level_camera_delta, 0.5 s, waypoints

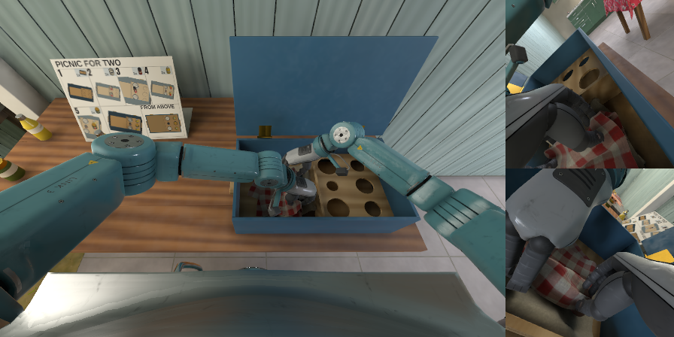R 140 573 350, 0 100 0, -99 0 17, 21, tips 15 28 124, 21 66 126, 4 63 125. L 141 573 242, 0 100 0, -98 0 -18, 22, tips 15 -28 125, 21 -66 125, 4 -64 125. Base. Head 0 57. Camera 628, 0 84 54, 100 0 0

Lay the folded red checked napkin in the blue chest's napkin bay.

R509403499500500500503t500499500i500501500m500504500 L506403501500499500503t500501500i500499500m500497500 B500500500 E499499
